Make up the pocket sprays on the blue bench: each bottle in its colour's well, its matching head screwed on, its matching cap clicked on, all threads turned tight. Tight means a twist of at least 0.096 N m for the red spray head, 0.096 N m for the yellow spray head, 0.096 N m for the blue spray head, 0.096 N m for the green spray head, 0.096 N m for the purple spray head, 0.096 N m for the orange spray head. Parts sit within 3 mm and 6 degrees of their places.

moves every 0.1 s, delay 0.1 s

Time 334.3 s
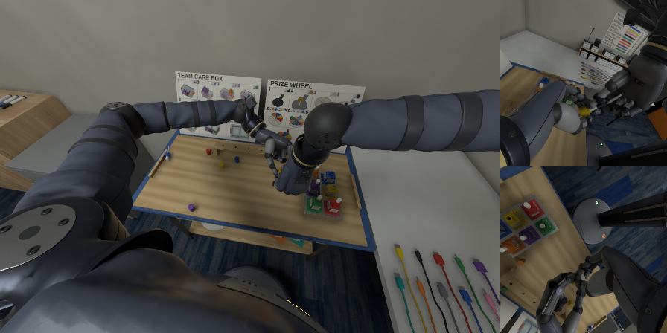C552 R524598319477571567504569428006t515536625i524557625m506557626r490540566l479539559e601525278 L523601324508551414401496489018t515469624i523437625m506435625r490457556l478458551e422567336 E523553

Rt501512496m499493497r500500497
Rr500500497l500500498 Lt501492498m500506498
Rt501511497i499495499l501500498 Lt500497499i500502499m500502499
Rm500493497r500500497l500501498 L500501500t500501500i500499500m500499500
Rr500500497l500501498 Lt500502500i500498500m500498500
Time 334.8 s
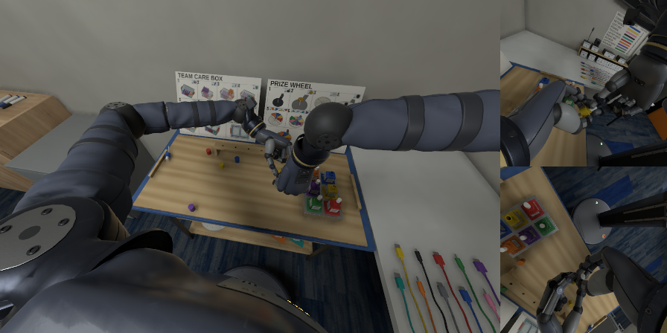C552 R524598319477571567504569428005t515537624i524558625m506557626r490540561l479540555e601525278 L523601324508551414401496489019t515470624i523437625m506435625r490457556l478458551e422567336 E523553

L500500500t500503500i500496500m500497500
Rr500501498l500501498 L500499500500500499500t500504500i500495500m500496500
L500498502t500505500i500494500m500496500r500501502l500502504
L499494511500500500500m500497500r500502506l500501503
Rr500501499l500501499 L497489521501500501500r500501504l501502506
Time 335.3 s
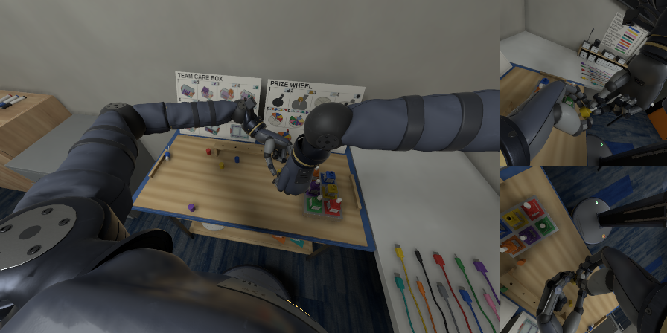C552 R524598319477571567504569428004t515538625i524557626m506557625r490541558l478541552e601525278 L523601325508550414401497489029t515475624i523431625m506430626r490457557l478459551e421567336 E523553

L490486528505500502500t500502501l500501503e499497500
R502500501 L481488529510499502500r500500502l500500503e491492498
R510501503496504501500i498494498r499501499 L465498523520498503500l500500502
R520503505491508501500 L451507516529498503500r500500502
R531505507486512501500 L445513511533498504500r500500502l501500502
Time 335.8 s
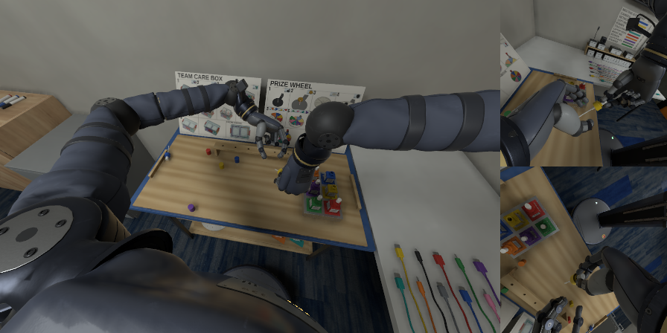C552 R526598320478572566503568426004t515538625i524557626m506557625r490542557l478542551e602525278 L514597338507564423401495487034t515478625i523429625m506429626r490459562l478460557e417563335 E523553

R540507510482515501500 L444514509533498504500r500500502
R547508513480518501500e511513495 L446515509533498505500r500500502
R550509515478520500500e508513497 L448515509532499505500l500501501
R551509515478520500500e505515500 L455513508528499504500r500501501
R551510514478520501500e502517504 L463511506523499503500
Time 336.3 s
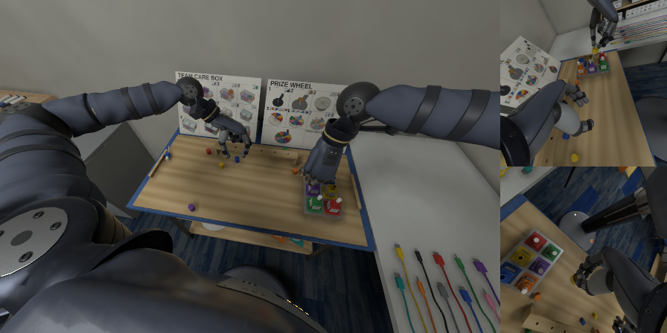C552 R548602325493590543478540411004t515538625i524558626m506556625r490542556l478542551e608532275 L485606345503596474402498481034t515478625i523429625m506429626r490459565l479461559e390556317 E523553

R550510515479519501500t500512496m500493497r500501499e498517507 L475508504515499502500r500501501
R548511514480518500500t501514495i499493497m500492496e493518511 L485505502509500501500
R540510512483515500500i499492497e491519512 L493503502504500501500
R530509509487511500500e491517510 L497502501502500501500
R516509505493506500500e493510507
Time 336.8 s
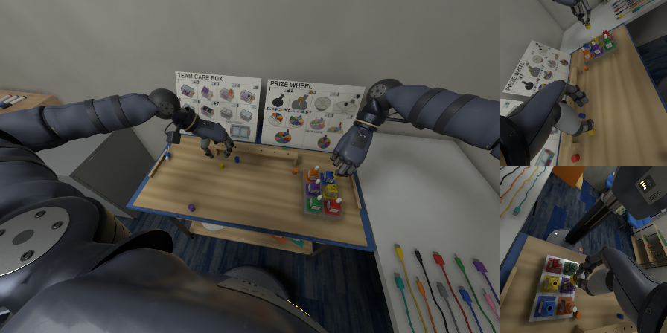C552 R574608331499600507448506415004t515538625i524557625m507556625r490543556l478542551e607542279 L472610348500600500402500479034t515478625i523429625m506429626r490460566l478461560e381555305 E523553

R505509502 L499499499
R500506500
R500503500
hold
hold
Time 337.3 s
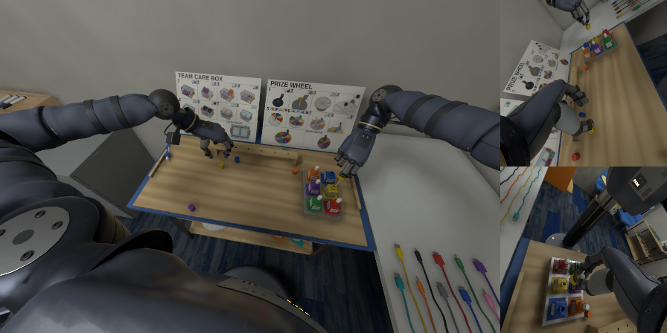C552 R578612332499600501443500418004t515538625i524557625m507556625r490543556l478542551e605546281 L472610348500600500402500479034t515478625i523429625m506429626r490460566l478461560e381555305 E523553

L501500500
hold
hold
R500500499500501500500 L500500500
hold
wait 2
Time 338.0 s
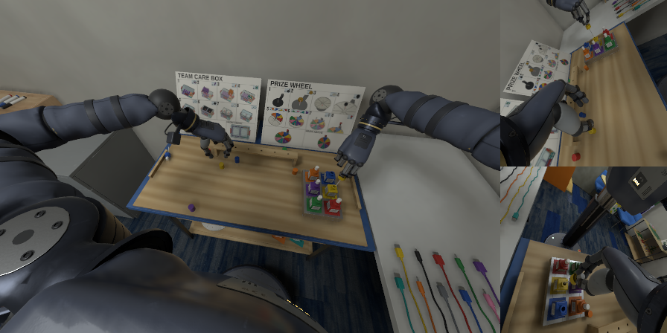C552 R578612332499600501443501418004t515538625i524557625m507556625r490543556l478542551e605546280 L472610348500600500402500479034t515478625i523429625m506429626r490460566l478461560e381555305 E523553

hold
R501501501499500503500m499491495
R502504502498500505500
R502510502498500504500
R501515501
R500521500
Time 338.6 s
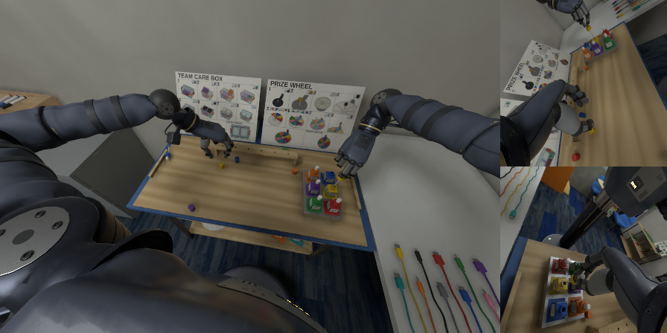C552 R578615332494600499443496418004t515538625i524557625m506556625r490543556l478542551e604549281 L472610348500600500402500479034t515478625i523429625m506429626r490460566l478461560e381555305 E523553

R500526500
R500524500
R500519500e497507501
R500514500
R500511500
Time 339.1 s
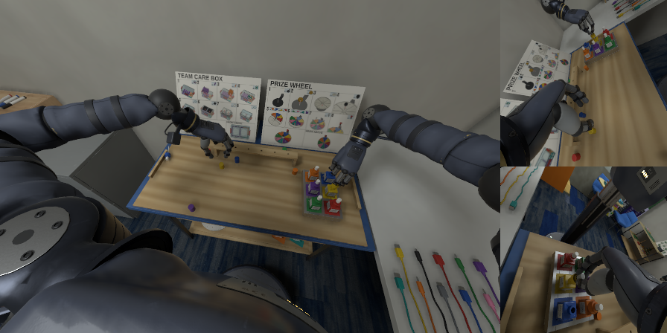C552 R578626332494600499443496418004t515538625i524557625m506556625r490543556l478542551e603555283 L472610348500600500402500479034t515478625i523429625m506429626r490460566l478461560e381555305 E523553

R500507500
hold
hold
R501501499500513500500
R501501499500529500500e523498481
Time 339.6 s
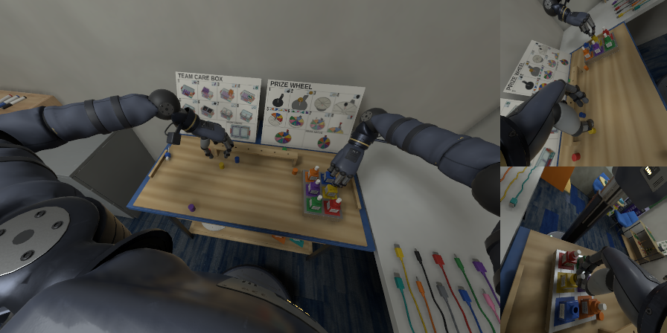C552 R578628333494600499441496419004t515538625i524557625m506556625r490543556l478542551e602557283 L472610348500600500402500479034t515478625i523429625m506429626r490460566l478461560e381555305 E523553

R502502498501544500500
R502502498501555500500e542494459
R502501498501560501500
R501502498501561501500e536486451 Le500500500
R500502498501559501500
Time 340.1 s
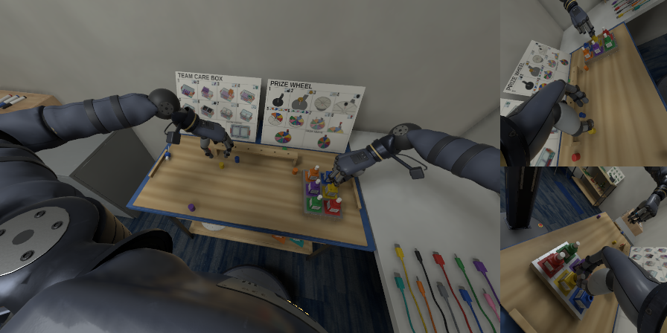C552 R579628332497600504400497495004t514538625i524556625m506556625r490543556l478542551e620554267 L472610349500600500402500479034t515478625i523429625m506429626r490460566l478461560e381555305 E523553

R500502498501555501500e516471469
R499501499501540501500
R500501499501522501500
R500501500500511501500
R501501500500508500500
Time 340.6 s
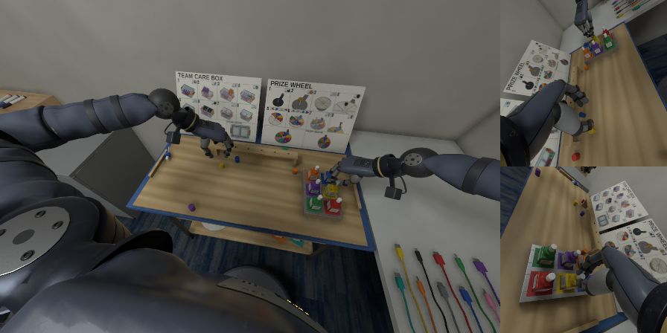C552 R578628331500600507421496562003t514538625i524556625m506556625r490543556l478542551e627542253 L472610348500600500402500479034t515478625i523429625m506429626r490460566l478461560e381555305 E523553

R500501500500507500500
R500501500500507500500
R500501500500507500500
R500501500500507500500
R500501500500507500500
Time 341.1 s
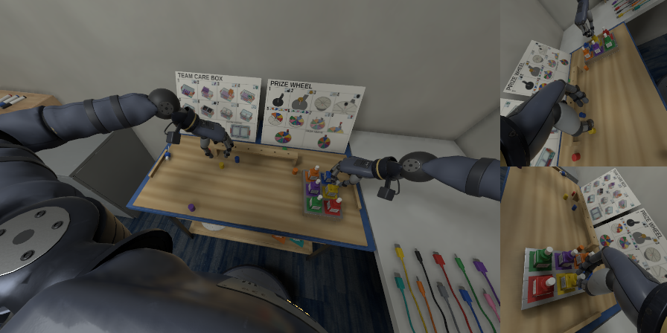C552 R578628331500600506430496572004t514538625i524556625m506556625r490543556l478542551e625536254 L472610348500600500402500479034t515478625i523429625m506429626r490460566l478461560e381555305 E523553

R500501500500507499500 L500500500
R500501500500507499500t503514495e491485508
R500501500500507500500
R501502500500507500500e494491505
R501502500500507500500e497497503
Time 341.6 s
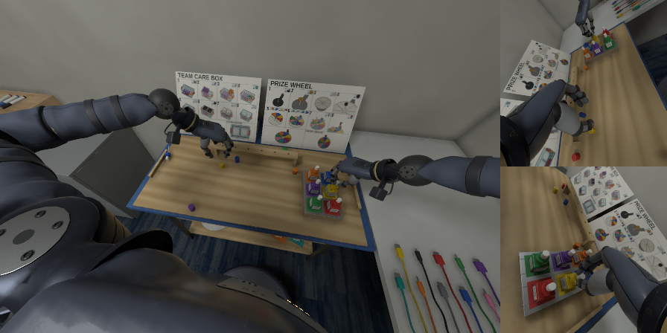C552 R578628331501600506440496580004t514538624i524556625m506556625r490543556l478542551e621529257 L472610348500600500402500479034t515478625i523429625m506429626r490460566l478461560e381555305 E523553

R500501500500507500500e500500500
R500502499499507500500e503504497
R501502499500508500500e507510494
R499502499500513500500
R500502500500521500500
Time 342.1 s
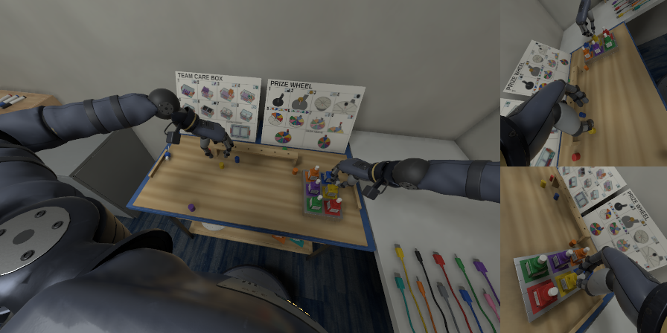C552 R578628331502600506451496587004t515538624i524556625m506556624r490543556l478542551e622529256 L472610348500600500402500479034t515478625i523429625m506429626r490460566l478461560e381555305 E523553

R502502500500527499500
R502502500500528499500e506529496
R500501501500533500500
R499502501500546500500e491520521
R499502501501557499500
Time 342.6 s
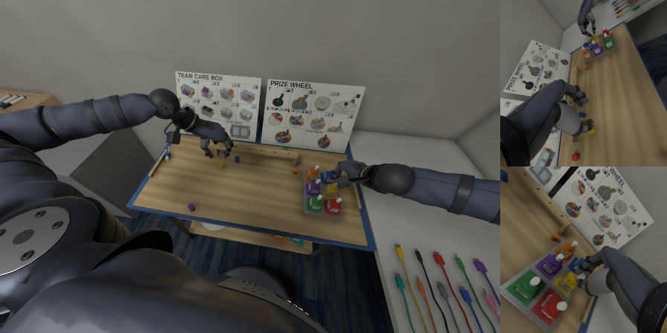C552 R578628331504600504502496600003t514537624i524556625m506556624r490543556l478542551e628546252 L472610348500600500402500479034t515478625i523429625m506429626r490460566l478461560e381555305 E523553

R499501501501561499500e472515546
R499501502500562499500
R499501502499562499500e461510547
R499501501499561499500
R500502501499561499500e463507534
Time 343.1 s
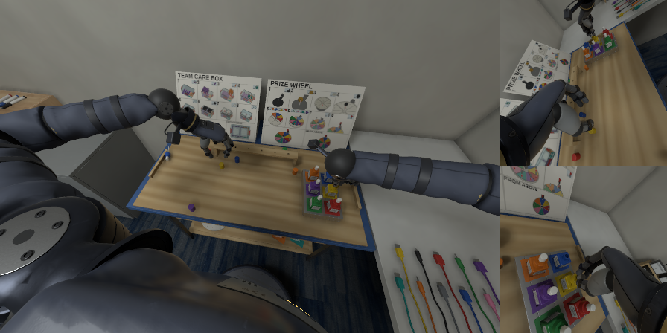C552 R577628332506600498590496543004t514537624i524556625m506556625r490543556l478542551e614554273 L472610348500600500402500479034t515478625i523429625m506429626r490460566l478461560e381555305 E523553

R500502500499557500500e463493530 L501500500e499499501
R499501501499547499500t504514495i498493497e468484525 L500500500
R499501501499533499500t502509498i499496499m500495498e476486516 Le500497500
R500501500500516500500t500501500i500499500m500499500
Rt500499500i500501500m500501500
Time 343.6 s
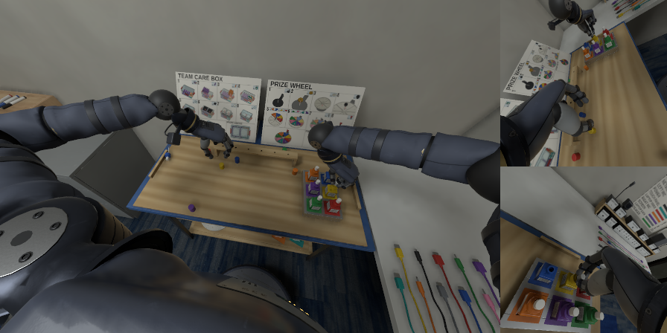C552 R577629332503600494593495463004t515537625i524556625m506556625r490543556l478542551e598551287 L472610348500600500402500479034t515478625i523429625m506429626r490460566l478461560e381554305 E523553

Rt500497500i500502500m500502500 L501499500
R500501500t500497500i500504500m500504500
R500500501499500500500t500493500i500507500m500507500r500499501l500499501
Rt501489500i500512500m500514501r500499502
R500500500t501491500i499509500m500510501r500498506l500498503
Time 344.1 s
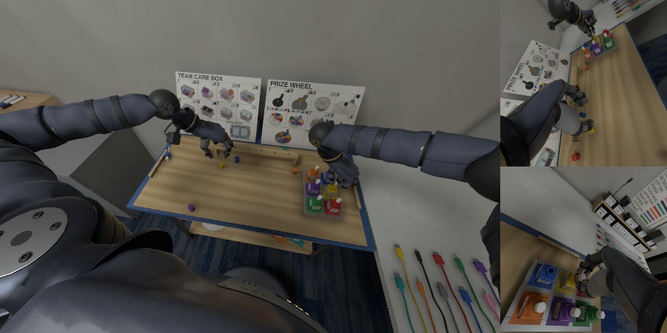C552 R577629332503600494592495462016t514531625i524562625m506562625r490542556l478542552e597551287 L472610348500600500402500479034t515478625i523429625m506429626r490460566l478461560e381555305 E523553

Ri499505500m500505500r500499504l501498506
R501500499500498500500l501499504
R501500499500487501500m500499500r500498503 L501500500
R501501500500472502500r500498503l500500502e512489492
R501502500501456503500r500499503
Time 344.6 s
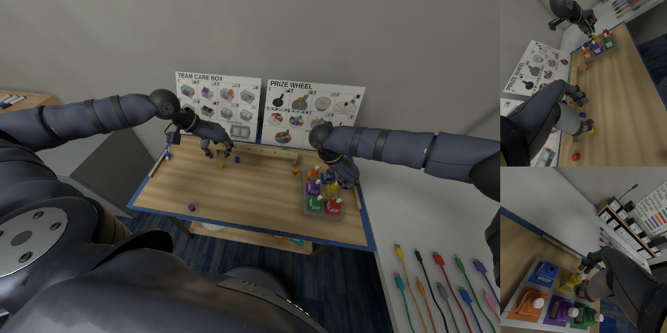C552 R577629332503600494597496474031t515524625i524570625m506569625r490540562l478540557e598551286 L472610348500600500402500479034t515478625i523429625m506429626r490460566l478461560e381555305 E523553

R501502499501446504500e527480478
R501502498501441503500r500501501l501500501
R502502498501440503500r500501501e532482467
R501503499501439503500r500501501e539495458
R500503499501439502500r500500501l500499501
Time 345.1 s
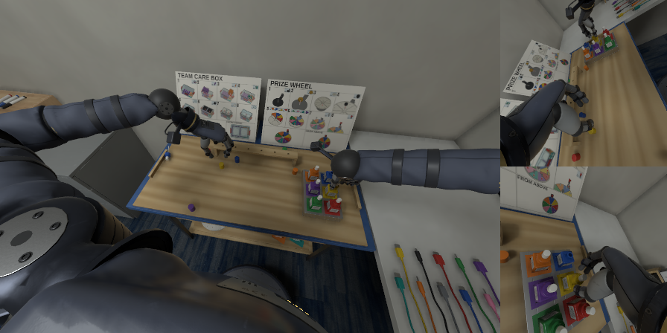C552 R578630332501600497573501569031t515524625i523570625m506569625r490540565l479540559e612541274 L472610349500600500402500479034t515478625i523429625m506429626r490460566l478461560e381554305 E523553

R501503499501439502500r500500501
R501503499502443502500e519491468
R501501501502460501500
R501500501501479501500
R500500501500488501500
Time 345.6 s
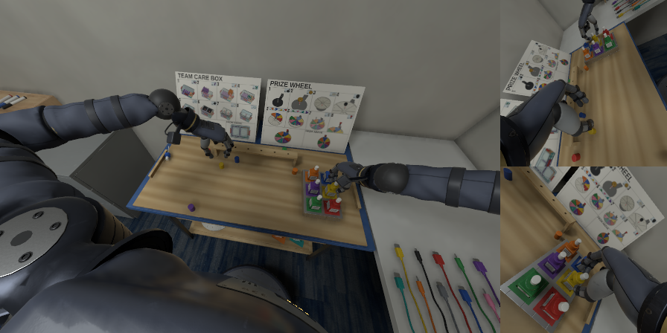C552 R577632332501600500489500599031t515524625i523570625m506569625r490540566l479539560e624539257 L472610349499600500402500479034t515478625i523429625m506429626r490460566l478461560e380555305 E523553

R501500501500490501500
R501500500500490500500
R501500500500490500500
R500501500500489500500
R500501500500489500500
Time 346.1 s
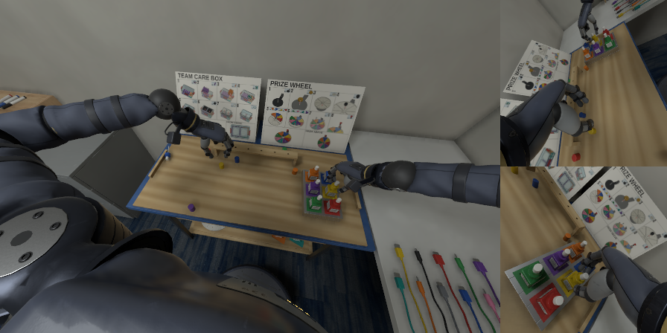C552 R578632332501600500470500595031t515524625i523570625m506569625r490540566l479539560e622534258 L472610349499600500402500479034t515478625i523429625m506429626r490460566l478461560e381555305 E523553

R500501500500490500500e491488508
R500500500500490500500e494493505
R500500500500490500500e498498502
R501500500500489500500
R500501500500488500500e513521490
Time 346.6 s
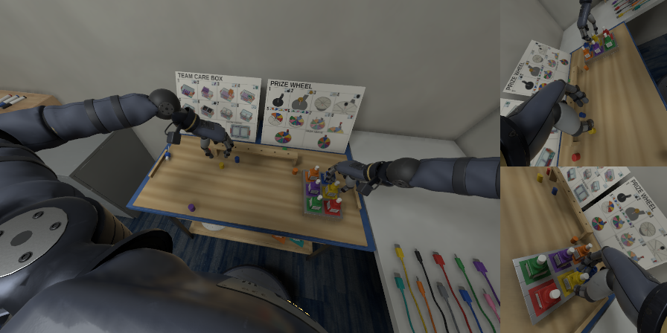C552 R578632332501600500452500588031t515524625i523570625m506569625r490540566l479539560e619529261 L472610349500600500402500479034t515478625i523429625m506429626r490460566l478461560e381555305 E523553

R500501500500487500500
R500501499500486500500
R501500499500486500500
R500500500500486500500
R499500500500486500500 L499500500
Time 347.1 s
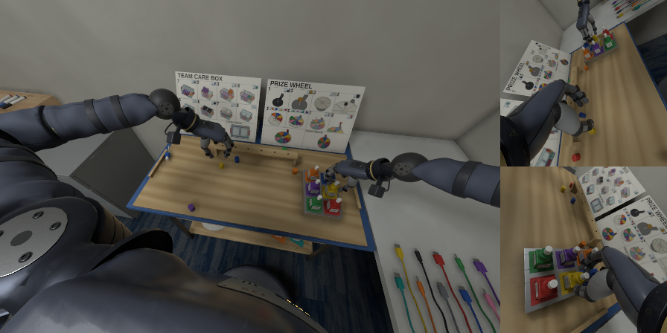C552 R578632332501600500432500574031t515524625i523570625m506569625r490540566l479539560e626543255 L472610349499600500402500479034t515478625i523429625m506429626r490460566l478461560e380555305 E523553

R500501500500487500500
R500501500500487500500
R500501500500479500500
R500500500500466500500
R500500500499457500500e486522524
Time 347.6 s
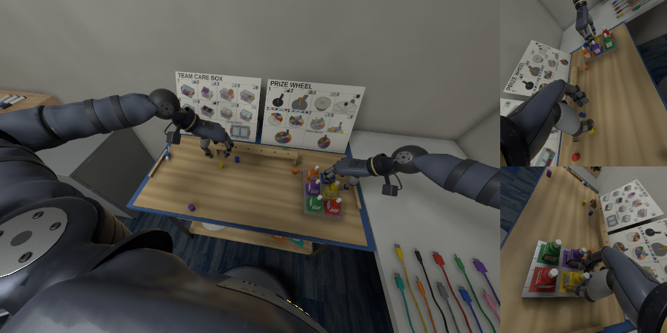C552 R578633332501600500412501548031t515524625i523570625m506569625r490540566l479539560e627553255 L472610349500600500402500479034t515478625i523429625m506429626r490460566l478461560e381555305 E523553

R500500500499449500500e478516534
R500500501500444500500e470511542
R499500500500449500500
R499500500500461500500t500505499i500497500m500497500
R500501499499478499500t500507499i500495500m500495500
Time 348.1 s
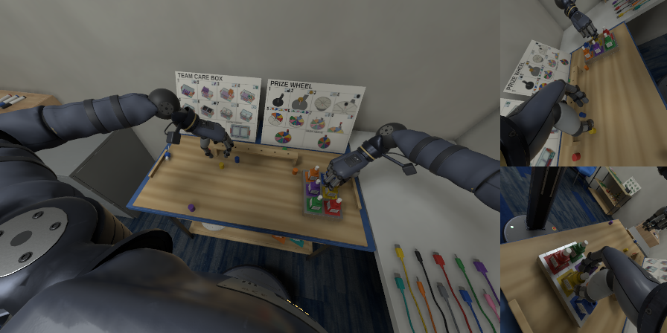C552 R578633331500600501408500461030t515524625i523569625m506569625r490540566l479539560e616561270 L472610348500600500402500479034t515478625i523429625m506429626r490460566l478461560e381554305 E523553

R501500500499492499500t500506500m500495500
Rt500504500i500495500m500496500
R501500500500502500500t500503499i500498499m500499499
R500500500500512500500t501514495i499494498m500494497r500501498l501501498e508495492
R499501500500526499500t502523491i498490496m499490495r500500497
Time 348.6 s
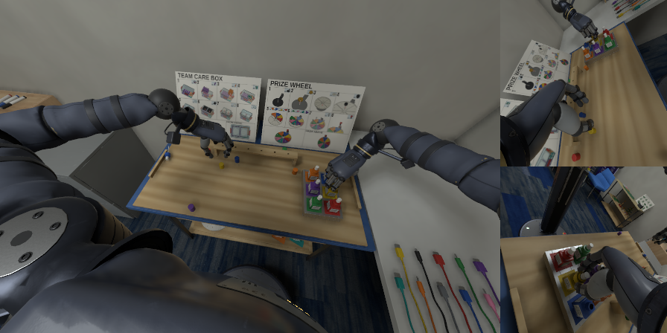C552 R578633332500600500412500452020t515529624i524565625m506564625r490540566l479539560e612562275 L472610348500600500402500479034t515478625i523429625m506429626r490460566l478461560e381554305 E523553

R501500499501542499500t503524491i498488496m499489495r500500497l501500497
R501500499501553500500t504523491i498487496m499489495r500500497l501500497e532492459
R501500499501555501500t504523492i498486496m500488496r500500497
R501500500501552501500t504524491r500500497l500500498e521481467
R500500500501544501500r500500497l500500498
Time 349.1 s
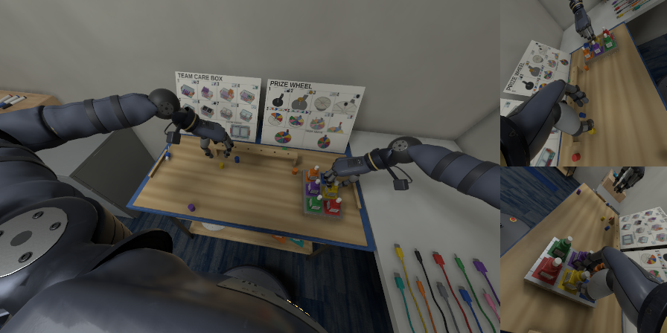C552 R578633332501600500405501532017t514532623i523564625m505563624r490540561l479539555e624558260 L472610349500600500402500479034t515478625i523429625m506429626r490460566l478461560e380555305 E523553

R499500500501530500500t504523492i498487496m500490496l500500498
R500500499500520500500t504520493i499488496m500491496r500501497l500501498
R500500500500516500500t504519494i499489497m500492497l500501498
R500500500500515500500t504517494i499490497m500493497e496479505
R500500500500515500500r499501499l500501499
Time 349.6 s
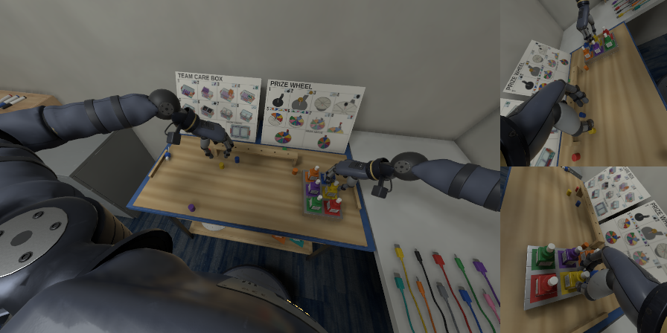C552 R578633332500600500431500572017t514531624i524564625m506562625r490541557l479540552e627549253 L472610349499600500402500479034t515478625i523429625m506429626r490460566l478461560e381555305 E523553

R500500500500515499500t503516495i498491497m500494497l500501499
R500500500500516499500r500501499e486469514
R500500499500516500500i498490497r500502499e489477510
R499500499500515501500t503518494m500493497
R499500500500515501500t503520493i498489497m500492497
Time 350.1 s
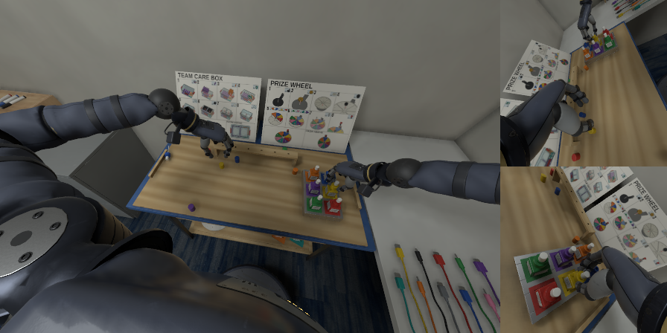C552 R578633331501600500453500588017t515531624i524564625m506562624r490542556l478541551e623535258 L472610348500600500402500479034t515478625i523429625m506429626r490460566l478461560e381555305 E523553

R501500500500516500500
R501500501500516500500
R500500501500516500500
R500500501500516500500
R500500500500516499500 L499500500
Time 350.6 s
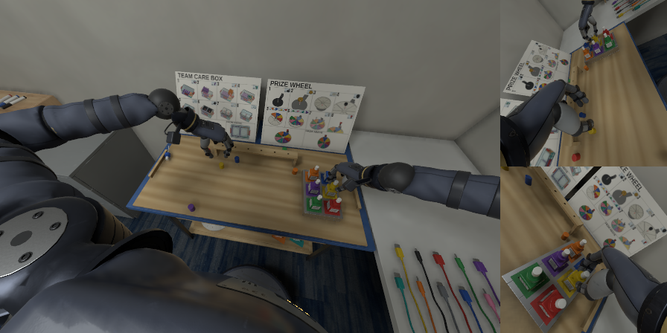C552 R578633332500600500480500598017t515531623i524564625m506563624r490543556l478541551e627544254 L472610349500600500402500479034t515478625i523429625m506429626r490460566l478461560e381554305 E523553

R500500500500528499500e498516506
R500500499500545500500t504518494e492516517 L501500500
R500500500501556500500
R499501501501560500500e476516538
R499501500500561500500
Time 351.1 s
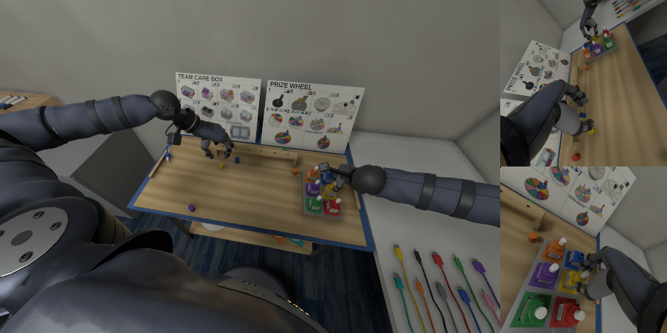C552 R578634332500600500550500586017t515531624i524564625m506562624r490543556l478541551e624553260 L472611349500600500402500479034t515478625i523429625m506429626r490460566l478461560e381554306 E523553

R499500500499561499500e467518539
R500500500499561499500t503518494m500493497
R500501500499561500500e467518530
R499502499499554500500e471508525
R499500499499543500500t503517495i498490497m499494498e477494520
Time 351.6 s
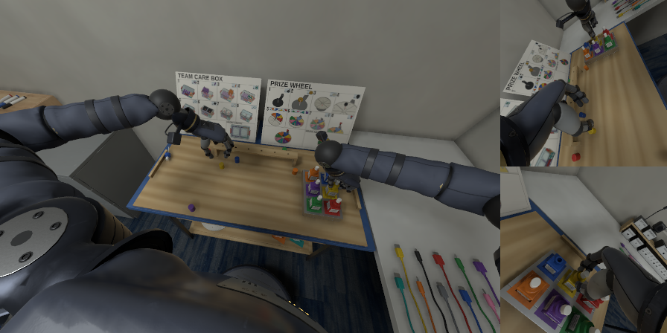C552 R578633332500600501600500494017t515531624i524564625m507562624r490543556l478541551e608562278 L472610349499600500402499479034t515478625i523429625m506429626r490460566l478461560e381554305 E523553

R499500500499527500500t501508498i499495499m500497499e484491513 L500499500
R500500500500512500500t500499500i501500500m501500500
Rt500498500i500502500m501502500
Rt500498500i500503500m500503500
Rt500497500i499504500m500504500
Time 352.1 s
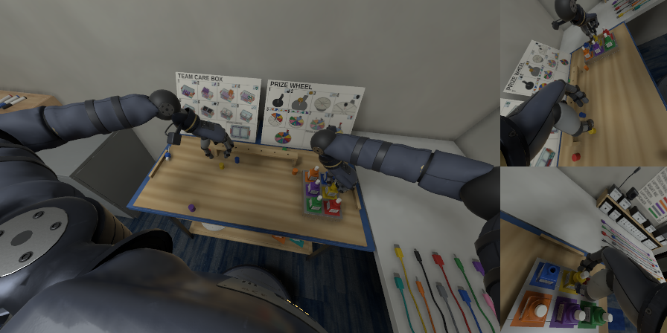C552 R578634332501600500592500461021t515529624i524566625m507564625r490543556l478541551e602561283 L472610349500600500402500479034t515478625i523429625m506429626r490460566l478461560e381555305 E523553

Ri500503500
Ri500501500m500502500r500499502l500499501
Rt500498500m500502500l501498503
R500499500500497500500r500498506l501498505
R500499500500486500500r500499504l500500504
